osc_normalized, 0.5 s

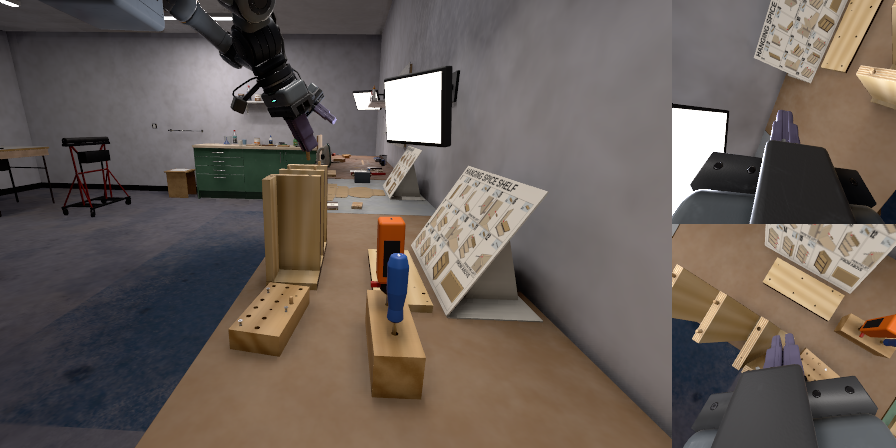R 475 -210 1194, 43 28 -86, 56 -83 1, 6. L 549 193 1254, 74 -34 -58, -64 -12 -76, 0. Base. Camera 480 -922 1227, 8 96 -28, 100 -8 2

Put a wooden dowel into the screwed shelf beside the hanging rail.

[0.036, 0.381, -0.199, -0.085, 0.114, 0.376, 1.00, 0.000, 0.000, 0.000, 0.000, 0.000, 0.000, 0.99, 0.000, 0.000, 0.000]
